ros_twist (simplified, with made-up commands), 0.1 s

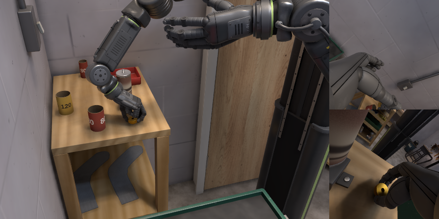R 440 -285 879, -1 1 -100, -87 50 1, 25, tips 12 19 104, 19 57 106, 6 58 105, -9 36 47, -18 35 43. L 477 57 1325, 17 -98 2, -95 -16 28, 81, tips 13 10 103, 18 -89 104, 3 -89 105, -11 -90 102, -24 -88 86. Base. Camera 811 509 1474, -45 -71 -54, -85 53 0

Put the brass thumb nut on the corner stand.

right_twist: {linear: {x: 0.004, y: 0.001, z: -0.004}, angular: {x: 0.00, y: 0.00, z: 0.00}}
right_gripper: {position: 0.011}
right_thumb: {thumb_x: 0.000, thumb_y: 0.000, thumb_z: 0.000}
right_index: {index_x: 0.000, index_y: 0.000, index_z: 0.000}
right_middle: {middle_x: 0.000, middle_y: 0.000, middle_z: 0.000}
right_ring: {ring_x: 0.000, ring_y: 0.000, ring_z: 0.000}
right_little: {little_x: 0.000, little_y: 0.000, little_z: 0.000}
left_twist: {linear: {x: 0.000, y: 0.000, z: 0.000}, angular: {x: 0.00, y: 0.00, z: 0.00}}
left_gripper: {position: 0.081}
left_thumb: {thumb_x: 0.000, thumb_y: 0.000, thumb_z: 0.000}
left_index: {index_x: 0.000, index_y: 0.000, index_z: 0.000}
left_middle: {middle_x: 0.000, middle_y: 0.000, middle_z: 0.000}
left_ring: {ring_x: 0.000, ring_y: 0.000, ring_z: 0.000}
left_little: {little_x: 0.000, little_y: 0.000, little_z: 0.000}
cmd_vel: {linear: {x: 0.000, y: 0.000}, angular: {z: 0.00}}
